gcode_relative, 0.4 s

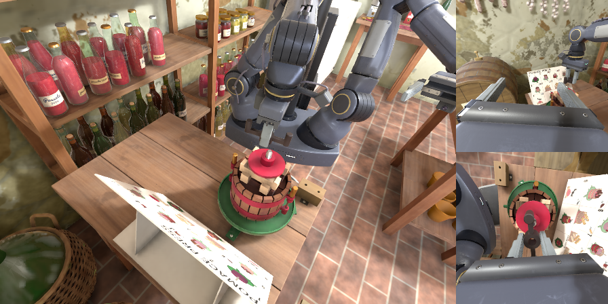R 414 -36 1067, 0 -1 -100, 100 -8 0, 32. L 331 279 1200, 82 -57 -7, -57 -81 -14, 110. Base. Camera 850 -16 1439, -67 -18 -72, -33 94 7

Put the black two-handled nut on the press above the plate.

T1 G91 G1 X3.6 Y15.3 Z-6.6 A0.0 B0.0 C0.0 S0.4
T2 G91 G1 X0.1 Y-0.1 Z0.0
